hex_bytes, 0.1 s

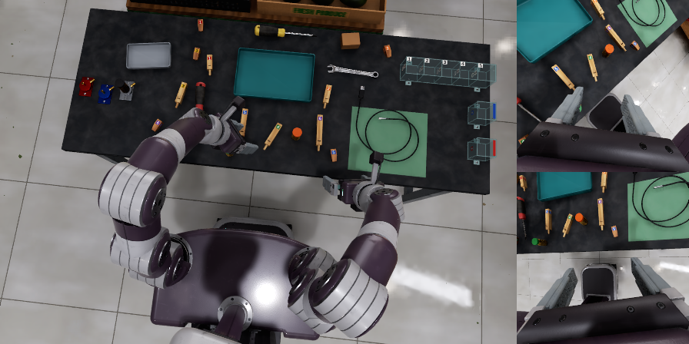R 212 976 148, -17 91 38, 99 16 4, 94. L -52 1000 273, 46 88 11, 53 -17 -83, 67. Base. Camera 1201, -2 98 18, 100 2 0

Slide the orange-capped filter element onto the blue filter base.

80080080080080080000088B7FF8F980382D87C59E800800800
